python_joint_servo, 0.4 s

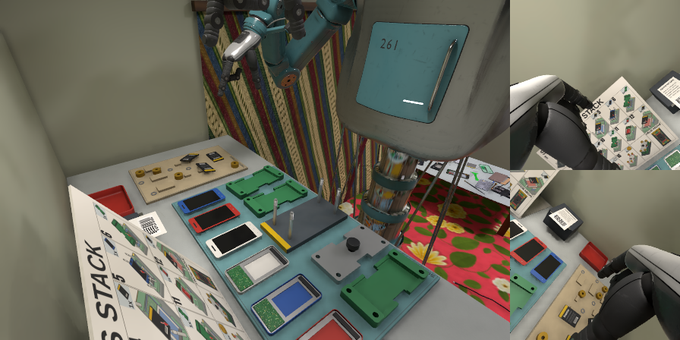R joints 13 36 2 144 34 -108 28, 373 -286 262, 0 0 -100, 100 0 0, 72, tips 15 -12 123, 15 105 124, 6 43 75. L joints 93 16 -65 86 53 -98 59, 564 60 423, 0 0 -100, -100 0 0, 71, tips 15 12 123, 15 -104 124, 6 -43 78. Torso joints 394. Base. Camera 752 323 443, -49 -70 -52, -82 57 0
right.servo_j([0.224, 0.620, 0.035, 2.510, 0.591, -1.890, 0.495])
right.gripper.move(0.072)
right.move_thumb(0.015, -0.012, 0.123)
right.move_index(0.015, 0.105, 0.124)
right.move_middle(0.006, 0.043, 0.075)
left.servo_j([1.625, 0.287, -1.133, 1.499, 0.922, -1.707, 1.024])
left.gripper.move(0.071)
left.move_thumb(0.015, 0.012, 0.123)
left.move_index(0.015, -0.104, 0.124)
left.move_middle(0.006, -0.043, 0.078)
torso.move(0.394)
base.move(0.000, 0.000, 0.000)

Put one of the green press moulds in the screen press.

right.servo_j([0.219, 0.630, 0.028, 2.506, 0.611, -1.866, 0.481])
right.gripper.move(0.064)
right.move_thumb(0.015, -0.007, 0.124)
right.move_index(0.015, 0.094, 0.126)
left.servo_j([1.610, 0.304, -1.132, 1.514, 0.928, -1.683, 0.995])
left.gripper.move(0.063)
left.move_thumb(0.015, 0.007, 0.124)
left.move_index(0.015, -0.097, 0.125)
left.move_middle(0.007, -0.044, 0.075)
